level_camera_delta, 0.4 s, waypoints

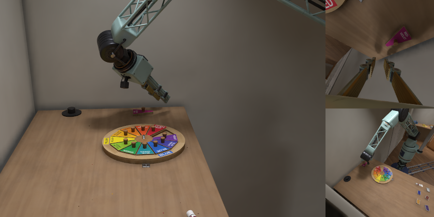R -7 503 1500, 51 70 50, -70 0 72, 34. Base. Camera 577, 0 35 94, 100 0 0

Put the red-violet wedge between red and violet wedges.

R424500484506516493500 B500500500
